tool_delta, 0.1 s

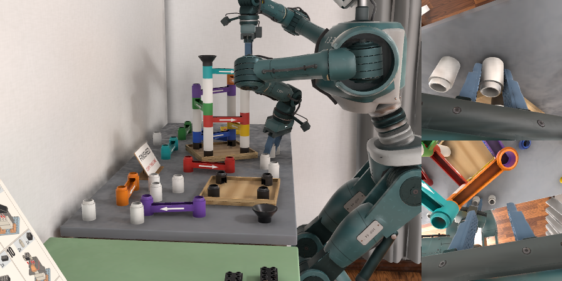R 129 162 1986, 0 100 0, 13 0 99, 46. L 196 460 1886, -27 94 21, -61 0 -80, 31. Base. Camera 486, 0 22 98, 100 1 0

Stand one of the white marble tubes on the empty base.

R505508488500500512500 L490505469498500495469 B500500500
